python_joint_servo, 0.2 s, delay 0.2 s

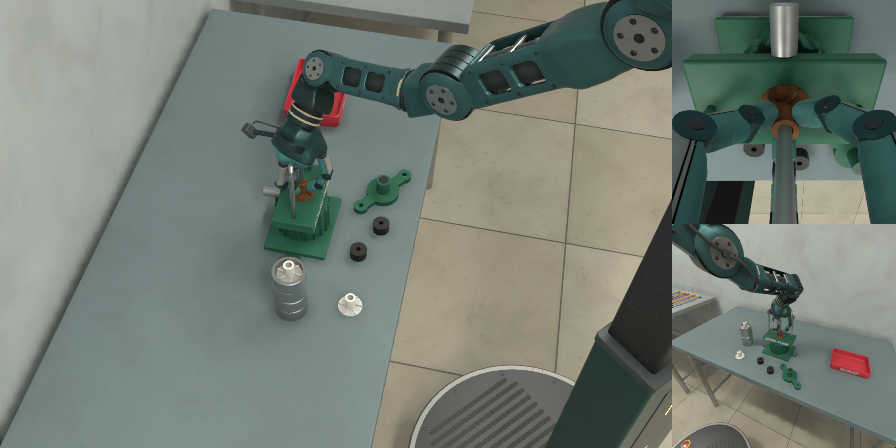R joints -18 39 35 42 -73 84, 526 221 127, 0 1 -100, 19 -98 0, 15, tips 0 -14 152, 14 8 151, -15 8 151. Torso joints 834. Base. Camera -355 781 1363, 49 -36 -79, -59 -81 0
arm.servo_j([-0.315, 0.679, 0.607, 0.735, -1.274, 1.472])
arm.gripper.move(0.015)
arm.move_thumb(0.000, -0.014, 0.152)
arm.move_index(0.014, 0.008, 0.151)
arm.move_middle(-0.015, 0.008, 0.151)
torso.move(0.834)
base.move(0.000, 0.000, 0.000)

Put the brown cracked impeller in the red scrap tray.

arm.servo_j([-0.316, 0.652, 0.700, 0.721, -1.323, 1.519])
arm.gripper.move(0.000)
arm.move_thumb(0.000, -0.004, 0.147)
arm.move_index(0.004, 0.002, 0.145)
arm.move_middle(-0.005, 0.002, 0.145)
